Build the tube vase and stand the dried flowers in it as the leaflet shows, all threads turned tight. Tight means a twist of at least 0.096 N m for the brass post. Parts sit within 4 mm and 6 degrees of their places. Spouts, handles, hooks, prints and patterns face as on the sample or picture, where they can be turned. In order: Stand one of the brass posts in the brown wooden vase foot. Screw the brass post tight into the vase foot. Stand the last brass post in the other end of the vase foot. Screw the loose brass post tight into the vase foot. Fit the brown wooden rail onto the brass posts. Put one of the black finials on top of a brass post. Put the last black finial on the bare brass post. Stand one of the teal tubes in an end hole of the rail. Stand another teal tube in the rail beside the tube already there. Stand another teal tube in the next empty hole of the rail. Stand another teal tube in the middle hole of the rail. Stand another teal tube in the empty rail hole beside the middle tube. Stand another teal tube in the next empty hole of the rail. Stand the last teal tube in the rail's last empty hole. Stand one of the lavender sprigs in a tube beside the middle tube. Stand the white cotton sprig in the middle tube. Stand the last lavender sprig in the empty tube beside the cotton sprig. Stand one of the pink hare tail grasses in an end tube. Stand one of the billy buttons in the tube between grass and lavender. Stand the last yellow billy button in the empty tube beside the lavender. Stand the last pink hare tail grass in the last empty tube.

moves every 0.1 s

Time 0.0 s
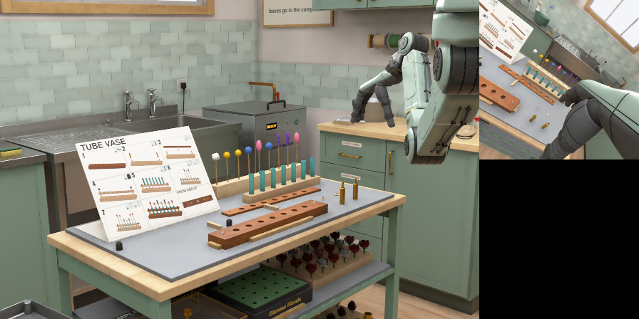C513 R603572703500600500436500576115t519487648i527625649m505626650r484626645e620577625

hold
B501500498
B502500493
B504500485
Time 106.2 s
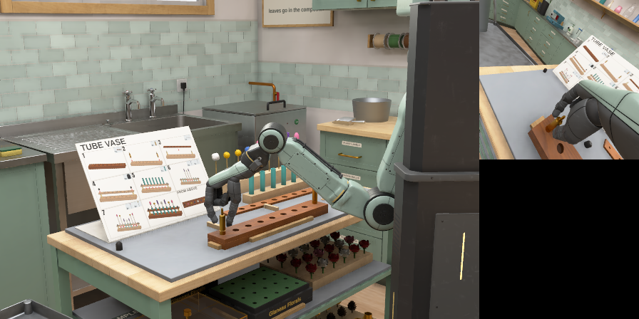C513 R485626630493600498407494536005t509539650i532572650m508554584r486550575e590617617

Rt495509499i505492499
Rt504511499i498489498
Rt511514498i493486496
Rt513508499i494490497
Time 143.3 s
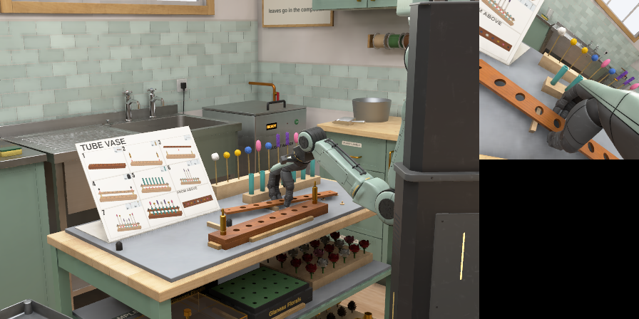C513 R532639715496600505451494587038t520524649i531581651m508581650r487548579e605619630

Rt500506499i499496499m500498499
R500498500t501515498i499492498m500497498r500500497
R500488500t502523496i499489497m500494497r500500496
R500475499t502522495i499489497m500492497
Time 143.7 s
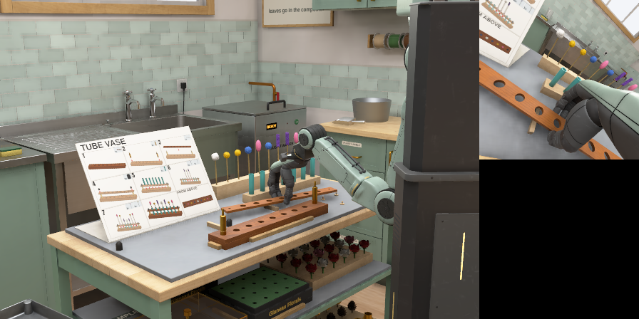C513 R532636715496600505451494587035t519527649i531580650m508581650r487549576e604619630

R499465494t502522495i499487497m499490497r500500497
R497460485500498500500r500500497
R494465473500496500500t502521495r500500497
R492474462500495500500r500501497
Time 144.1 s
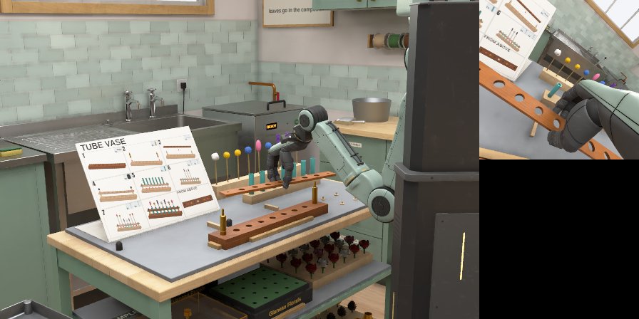C513 R531622709496600505449493585034t519527649i531580650m508580650r487549573e601618633

R491481456500494500500r500501497
R491484453500493500500
R491486452500493500500r500501497
R490486453500493499500
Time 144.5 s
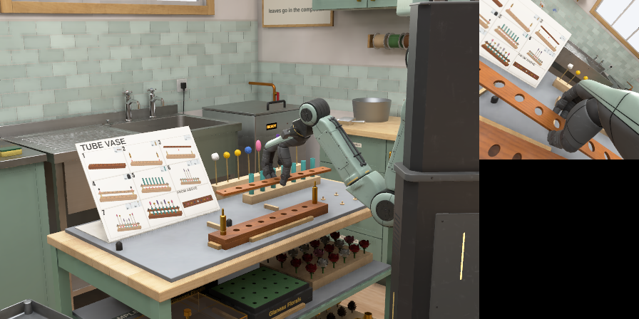C513 R526613686495600507440492579034t519526649i531580651m508580650r487550569e601619627

R490486453500493499500
R490488454499493500500r500502499
R492495461499494500500
R494503470500496500500
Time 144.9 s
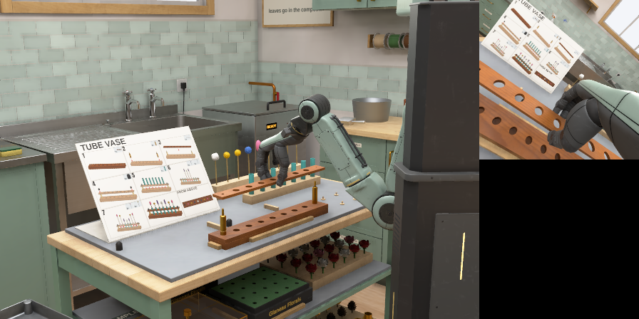C513 R522609668495600507433491574034t519526649i531580651m508580650r487552568e600619623

R497511482
R499516493499499500500
R499511498
R500503500
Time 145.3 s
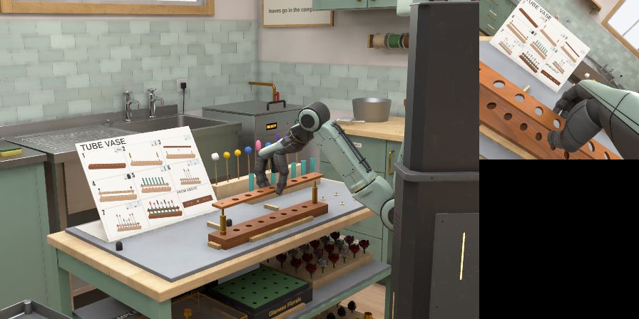C513 R521614665494600506432492573034t519526649i531580651m508580650r487552568e604620620

hold
hold
hold
R501502499498499500500
R501504499496499499500
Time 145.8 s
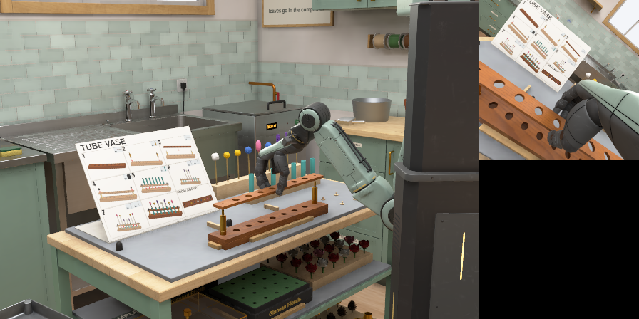C513 R521615664495600504431493572034t519526649i531580651m508580650r487552568e605620620

R501505499497500499500
R500505500
R500505500
R500505500
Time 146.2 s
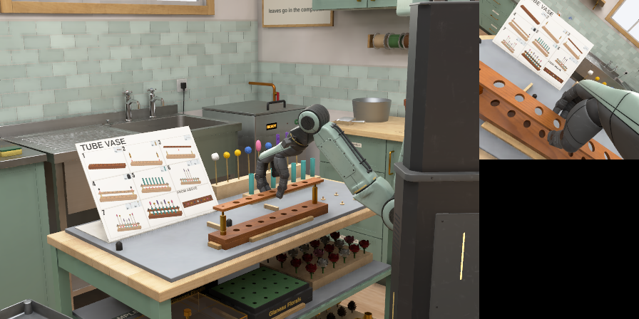C513 R521617664495600502431495572034t519526649i531580651m508580650r487552568e605620620

R500505500
R500505500
R500505500
R500506500
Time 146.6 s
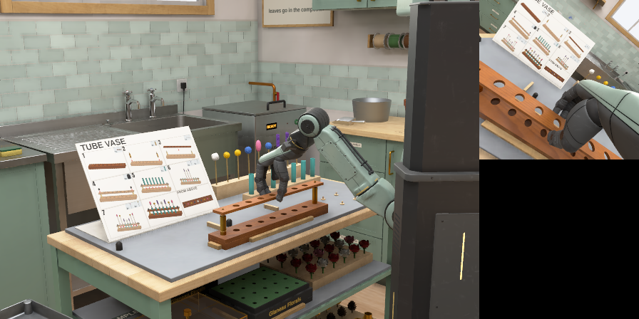C513 R521619664495600502431495573034t519526649i531580651m508580650r487552568e607621619

R501506500
R501505500
R500503500
hold
hold
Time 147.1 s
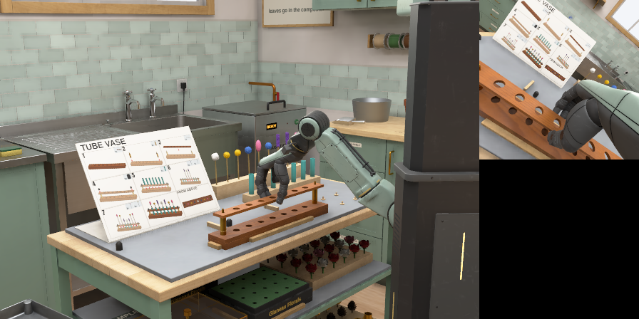C513 R521621664495600502431495573036t519525649i531580651m508581650r487552568e609621618

Rt502513498i499492498m500495498
Rt500502500i500499500m500499500
Rt500499500i500501500m500501500
hold
Rt500500499i500501500m500501500
Rt500499500i500501500m500501500
Rt500496500i500504500m500504500
hold
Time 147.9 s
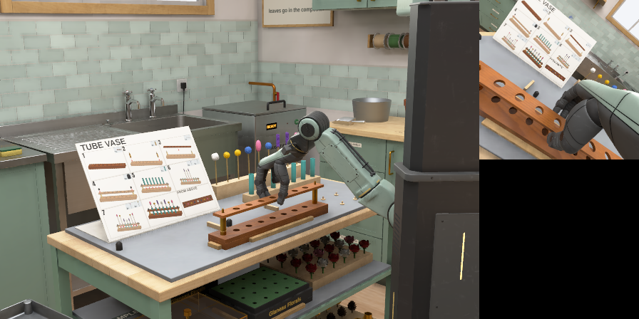C513 R521622664495600502431495573040t519524649i531582651m508582650r487552568e609621618

Rt500498500i500504500m500504500r500499503
Rt500502500i500503499r500498506
R500495500t500503500r500499506
R500482500t500504500r500499506
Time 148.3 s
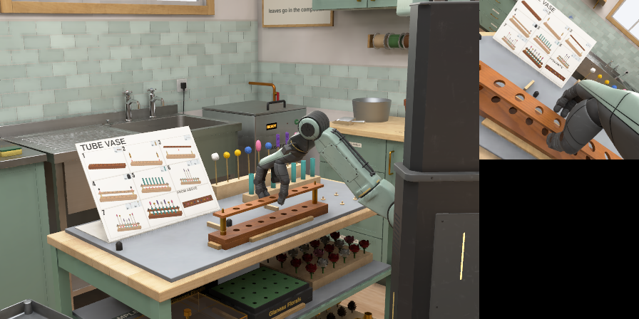C513 R521621664495600502431495573045t519523649i531587650m508587650r487550573e608621618

R498471499r500499505
R492467497500499499500r500498505
R482473493500497499500
R469487487500494499500
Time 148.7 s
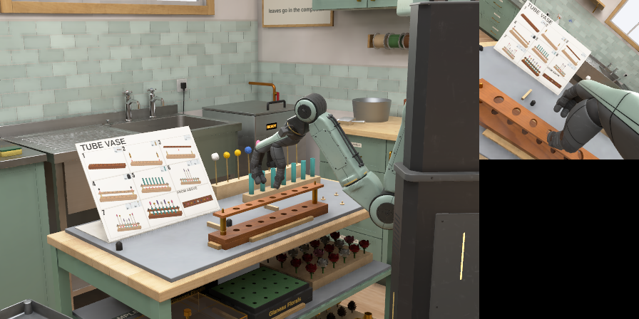C513 R517608663496600502430495571043t519525649i531587650m508587650r487549579e596618623

R459499483499493499500
R454505481499492500500
R452507480500492500500
R451508480500492500500
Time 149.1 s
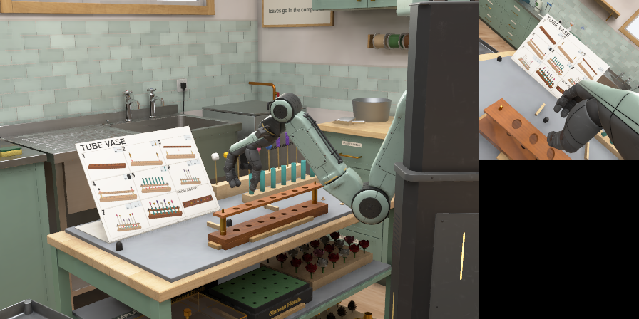C513 R498609655497600501422497563043t519525649i531587650m508587650r487548579e583615623

R451508479500492500500
R451508479500491500500
R452508480499491501500
R452508480499492501500
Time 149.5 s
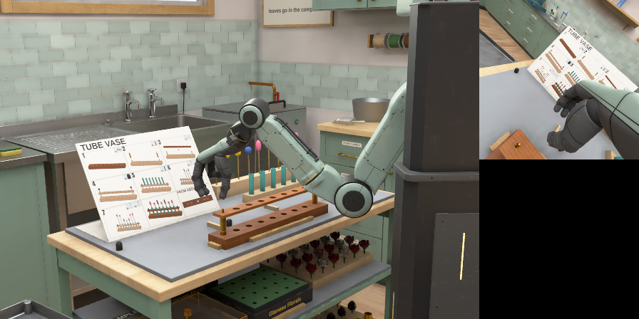C513 R476613646499600501414499552043t519525649i531587650m508587650r487548579e571609622

R451508480500492501500
R451508479500491501500
R451508480500492501500
R452508480500492501500
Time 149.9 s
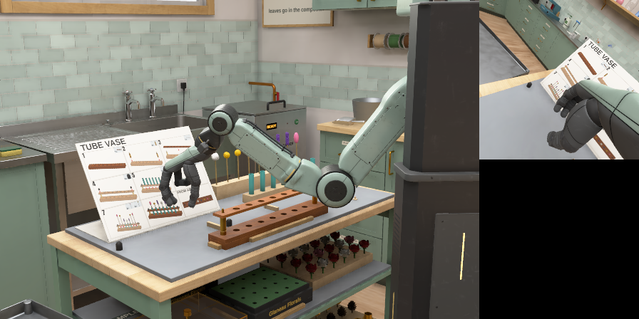C513 R457616639500600501409499542043t519525649i531587650m508587650r487548579e558601621

R452508480499492501500
R453508480499492501500
R455508482500492501500
R461508484500493501500
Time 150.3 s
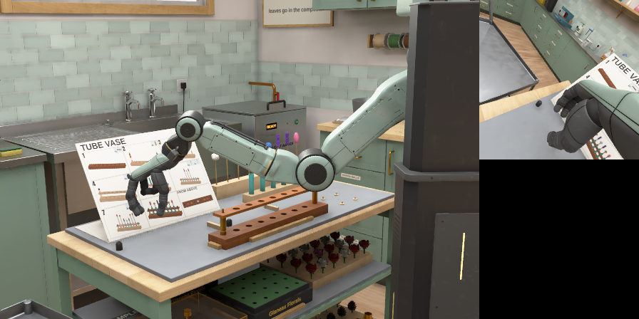C513 R436620630501600500405501530043t519525649i531587650m508587650r487548579e544589619

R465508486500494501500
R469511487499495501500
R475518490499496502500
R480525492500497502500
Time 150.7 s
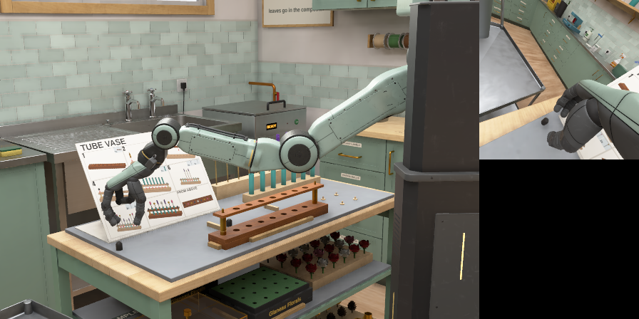C513 R419625624501600500402501521043t519525649i531588650m508587650r487548579e534577618

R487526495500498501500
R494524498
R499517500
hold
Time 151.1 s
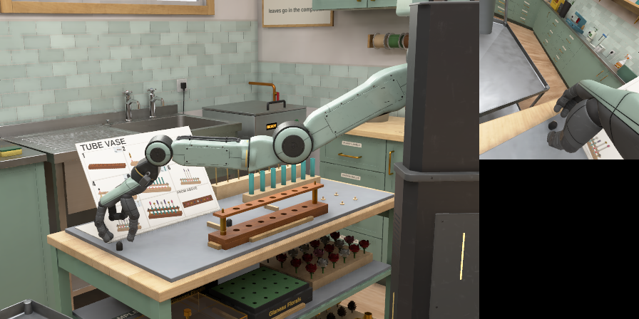C513 R416635622501600500402501519043t519525649i531588650m508587650r487548579e531572618

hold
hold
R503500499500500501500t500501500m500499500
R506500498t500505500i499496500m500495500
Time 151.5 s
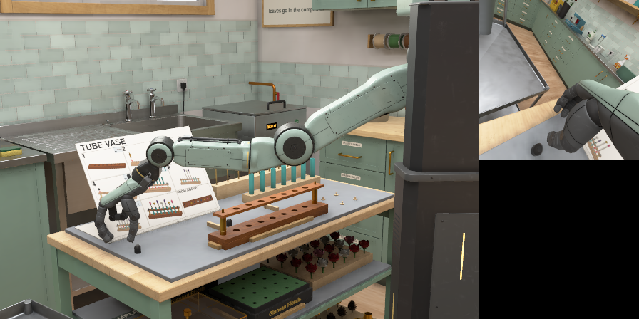C513 R416635622500600500402500519043t519525649i531588650m508587650r487548579e532574617

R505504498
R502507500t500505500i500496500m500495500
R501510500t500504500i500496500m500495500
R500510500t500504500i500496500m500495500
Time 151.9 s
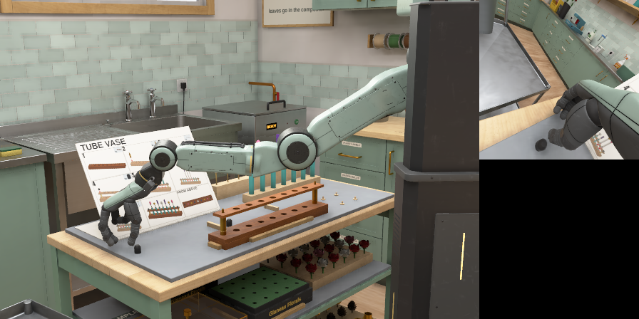C513 R417637622500600500402500519033t519531649i531583650m508581650r487548579e534576617

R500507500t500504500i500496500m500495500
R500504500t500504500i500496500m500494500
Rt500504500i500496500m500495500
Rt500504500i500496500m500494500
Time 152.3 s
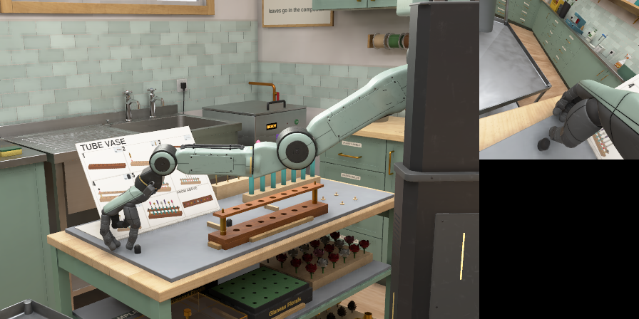C513 R417640622500600500402500519022t520535649i531578650m508575650r487548579e534576617

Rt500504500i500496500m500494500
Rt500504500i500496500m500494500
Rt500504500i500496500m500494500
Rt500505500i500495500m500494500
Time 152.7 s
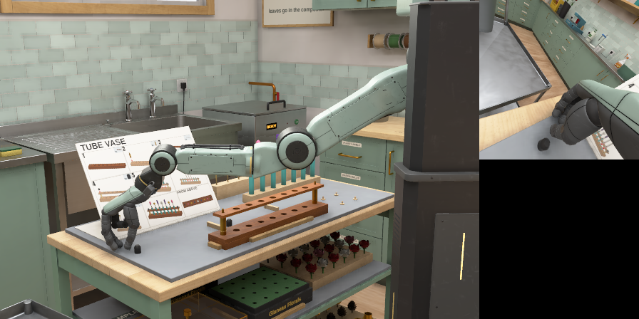C513 R417640622500600500402500519010t520541649i531573650m508566650r487548579e534576617

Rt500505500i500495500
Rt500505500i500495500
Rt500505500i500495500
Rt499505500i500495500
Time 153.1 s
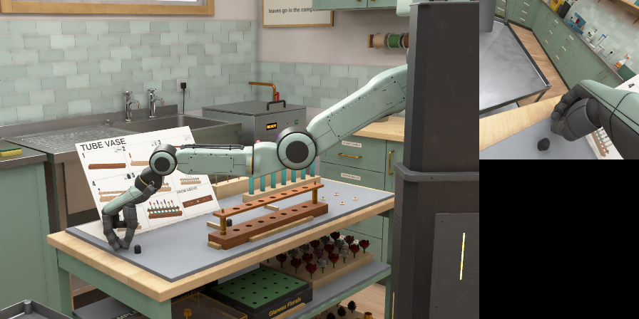C513 R417640622500600500402500519000t520546649i531567650m508562650r487548579e534576617

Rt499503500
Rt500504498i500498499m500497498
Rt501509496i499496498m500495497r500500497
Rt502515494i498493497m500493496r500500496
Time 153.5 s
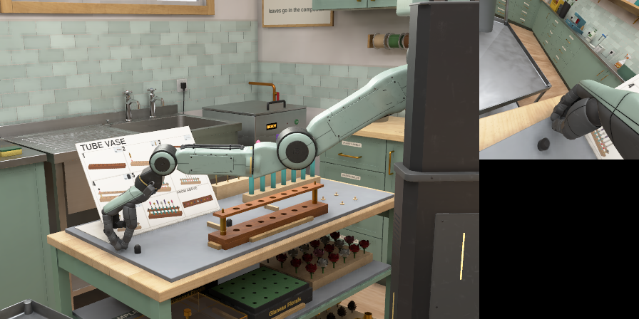C513 R417640622500600500402500519000t520551648i531563649m508561649r487549578e534576617

Rt501507498i499497499m500496498
R501498500t500502500i500499500m500499500r500500497
R506490498500500497500t500497500i500504500m500503500r500500499
R512480495499500493500t500489501i501511501m500512501r500500503
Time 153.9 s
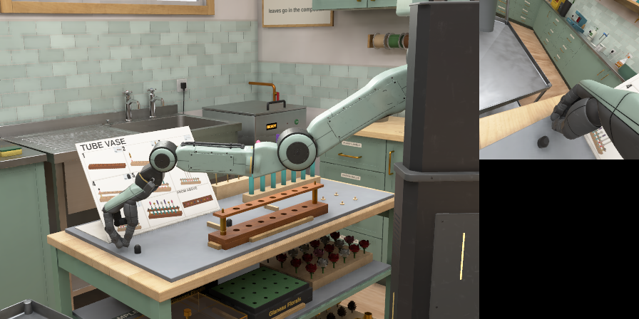C513 R419637621503600500402503519000t520549648i530564649m508563649r487549575e534576617

R517472493498500490500t500484501i502515501m500511499r500500505
R520472492498500488500t500485501i500513501m500514501
R517486493498500490500m500509500
R511503496499500493500
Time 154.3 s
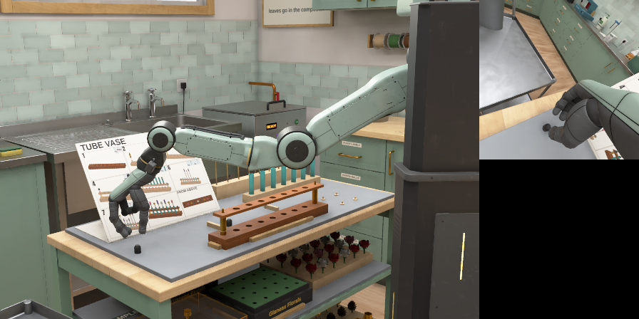C513 R427629618517598497403517519026t520533649i531579650m509578650r487549579e533575616

R506515498
R502517499500499498500
R501511500
hold
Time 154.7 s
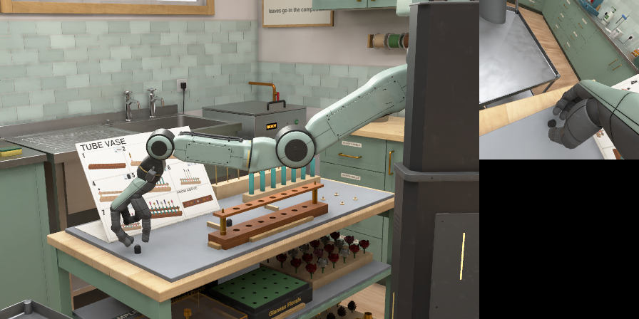C513 R428635617520598497404520518027t520533649i531579650m509579650r487549579e533575616

R501500500
hold
Rt499504499i500497499m500499500
R500504500499501499500t499507499i500493499m500495500
R501509499t500506500i500494500
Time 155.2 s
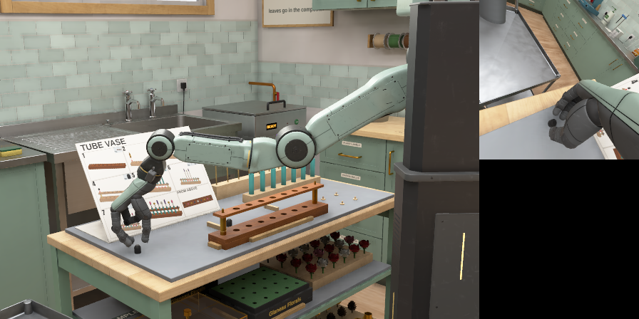C513 R428636617521598496404521519022t519536648i531576650m509578650r487549579e532574616

R500510500i500496500m500495500
R500510500t500503500i500496500m500495500
R500507500t500504500i500495500m500495500
R501505500t500504500m500495500
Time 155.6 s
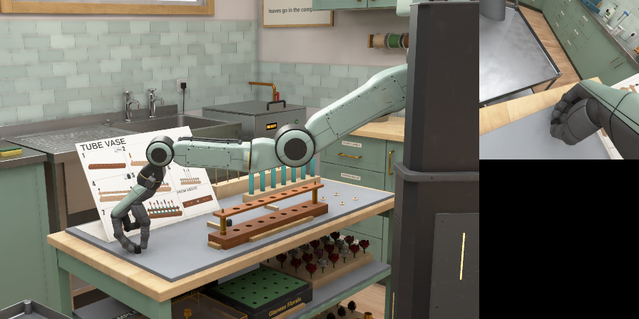C513 R428640617521598496404521519012t519540649i531571650m509572650r487549579e532574616

Rt500500499i500500499m499500500
Rt501506498i499498499m499498499r500500499
R500501500t501512496i499496498m499496498r500500496
Rt501516495i499494498m500494497
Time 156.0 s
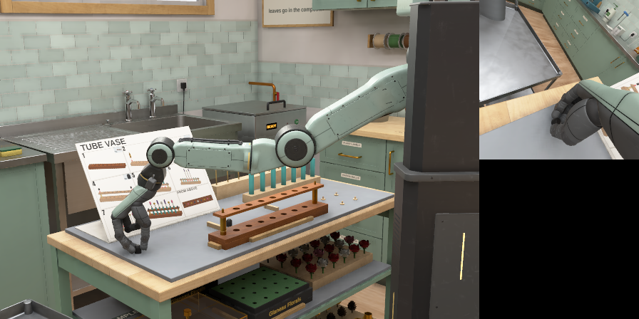C513 R428640617521598496404521519010t520541648i530570650m508570650r487549578e532574616

R500500500i499494498r500500496
R500495500t501514496m500494497r500500497
R500490500t501513496r500500497
R500492500m500493497r500501497
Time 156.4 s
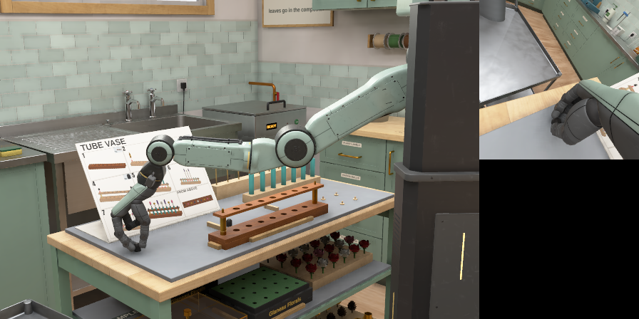C513 R428639617521598496404521519008t519543648i531570650m508571650r487549574e533574616

Ri499493498r500501497
hold
Rr500501497
R500499500
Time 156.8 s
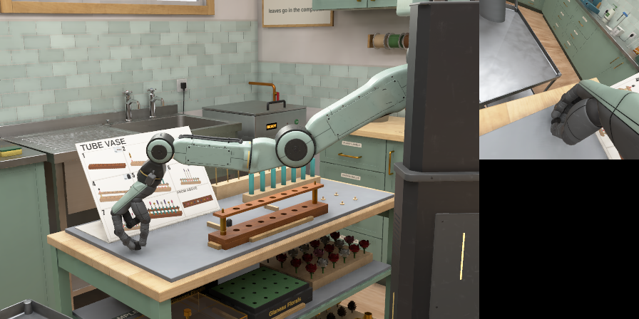C513 R428637617521598496404521519008t519543648i531569650m508571650r487550571e533574616

R500496500e500497500
R500490500r500501498e500491500
R500484500e500484500
R501480500e500481500
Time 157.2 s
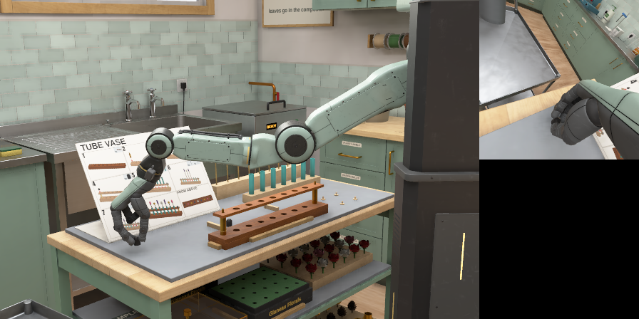C513 R428634617521598496404521519008t519543648i531569650m508571650r487551568e532570616

R501475500e500480500
R500476500e500480500
R500479500e500480500
R500480500e500480500
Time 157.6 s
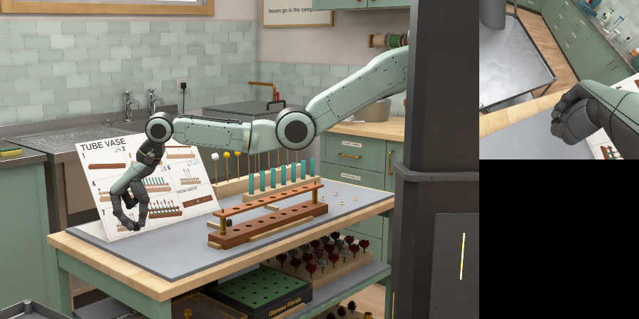C513 R428623617521598496404521519008t519543648i531569650m508571650r487551567e533562616

R500481500e500480500
R501481500e500480500
R501479500e500479500
R500478500e500479500
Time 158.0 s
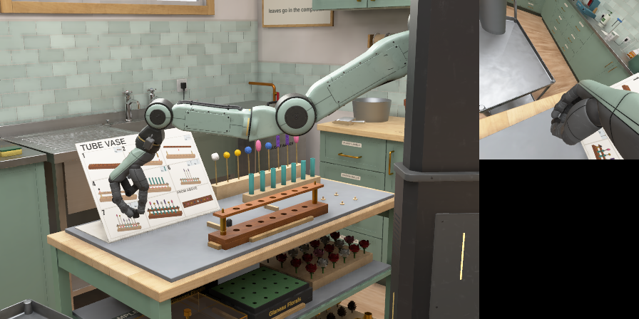C513 R428614617521598496404521519008t519543648i531569650m508571650r487551567e533553616

R500480500e500480500
R500480500e500480500
R500480500e500480500
R500481500e500480500
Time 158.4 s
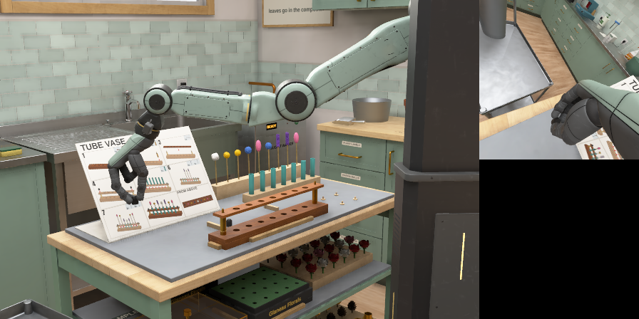C513 R428606617521598496404521519008t519543648i531569650m508571650r487551567e532544616

R501481500e500481500
R500483500e500481500
R500488500e500481500
R500494500e500489500
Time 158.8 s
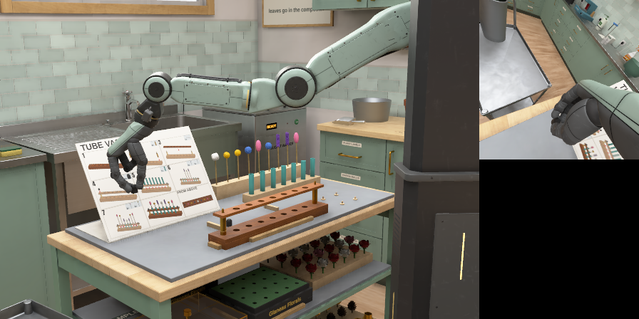C513 R428598617521598496404521519008t519543648i531569650m508571650r487551567e532535616

Re500497500
R501500500
hold
hold
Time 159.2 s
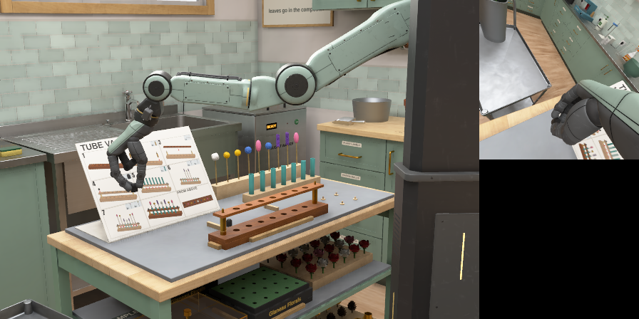C513 R428597617521598496404521519008t519543648i531569650m508571650r487551567e533534616

R511500503500501500500
R523500505500501501500
R531501507500501501500
R535500508
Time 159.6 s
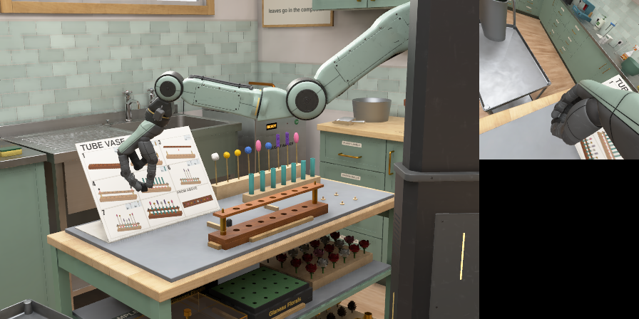C513 R437598619519598496404520520008t519543648i531569650m508571650r487551567e541546617

R537500509500502500500
R540501509500502500500
R544502509500502500500
R548502511500502500500
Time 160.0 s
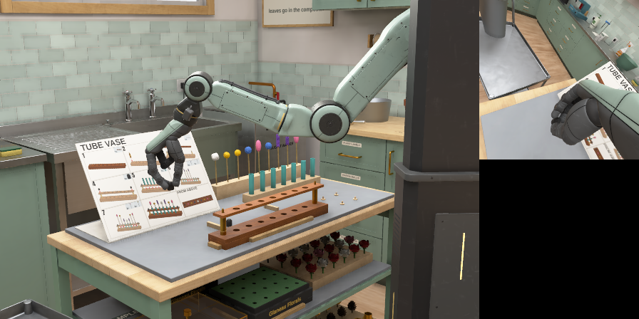C513 R452598622518598495404518523008t519543648i531569650m508571650r487551567e557561618

R551501512501502500500
R551503512501502500500
R550506511500502500500
R542514509
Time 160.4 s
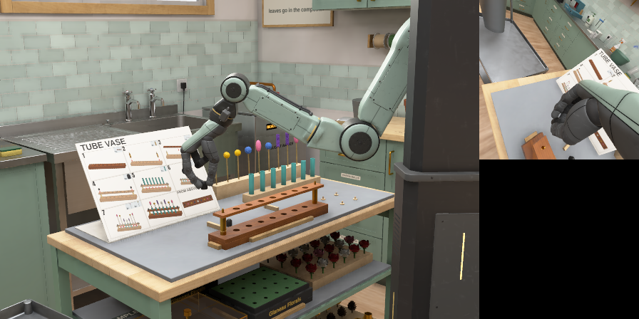C513 R476600627515599495405516526008t519543648i531569650m508571650r487551567e576572618

R531523507500501499500
R519526504
R508524502
R502516501
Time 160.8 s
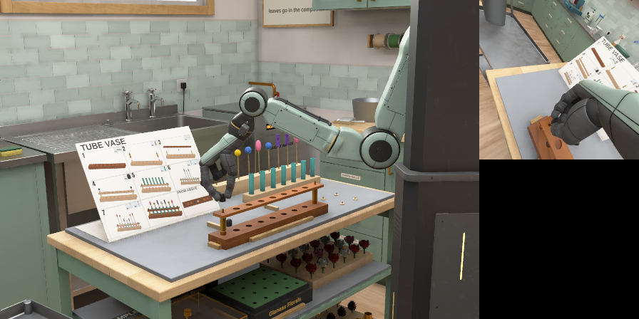C513 R486609629516599495405516527008t519543648i531569650m508571650r487551567e587576618

R500507500
hold
hold
Rt501512497
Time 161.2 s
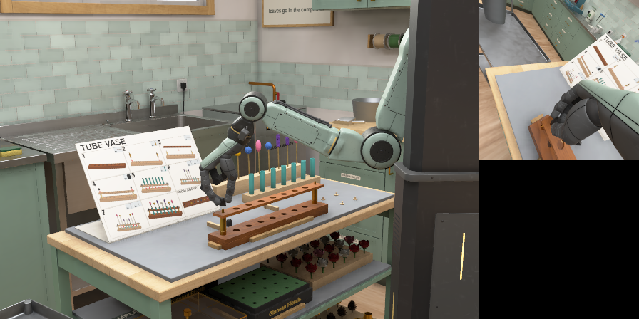C513 R486612629516599495405517527008t519543648i531569650m508571650r487551567e587577618

R501501501499500501500
R502503502498500502500
R502505502498500502500
R500505501499500502500
